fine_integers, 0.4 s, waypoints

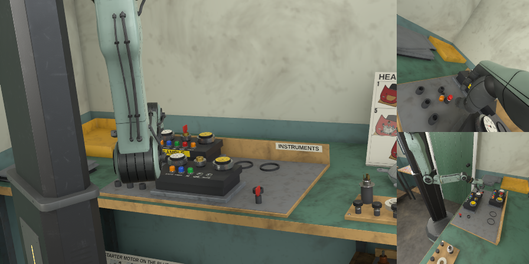R 327 484 104, 15 29 -94, 42 85 33, 11, tips 19 35 148, 20 78 150, 8 52 90, -13 48 80. Base. Camera -476 -1279 747, 47 83 -29, 85 -51 -9
32655,48390,10435,6849,29428,4975,1132,1945,3453,14847,2049,7763,14996,801,5227,8951,-1318,4818,7991,0,0,0

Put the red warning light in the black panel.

33221,50959,7136,7128,30557,421,1172,1885,3409,14898,2021,7774,14992,772,5244,9013,-1317,4817,8002,1,0,-1
